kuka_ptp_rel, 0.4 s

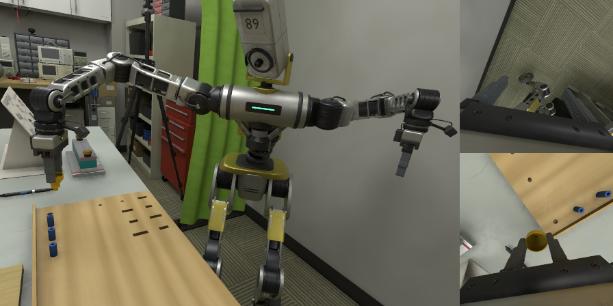R joints -24 108 3 84 -70 70 64, 379 -551 106, 1 0 -100, 94 34 1, 41. L joints 80 128 -64 133 -73 99 -112, 170 450 206, 0 0 -100, 87 -50 0, 110. Torso joints 313. Base. Camera 1013 -12 441, -95 -9 -30, -12 99 11

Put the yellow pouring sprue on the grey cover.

R: PTP_REL {A1 27.99, A2 3.70, A3 -30.90, A4 6.28, A5 3.26, A6 -2.53, A7 -14.26}
R: GRIP(30.0)
L: PTP_REL {A1 0.00, A2 0.05, A3 -0.23, A4 0.13, A5 -0.15, A6 -0.20, A7 0.02}
SET_torso({t1 1.2})
